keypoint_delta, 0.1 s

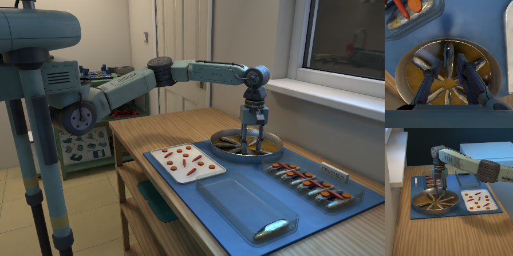R 205 402 920, 0 100 0, -100 0 -6, 36. Base. Camera 451, 0 34 94, 100 0 0

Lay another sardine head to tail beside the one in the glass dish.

R500509500500500500500500500 B500500500
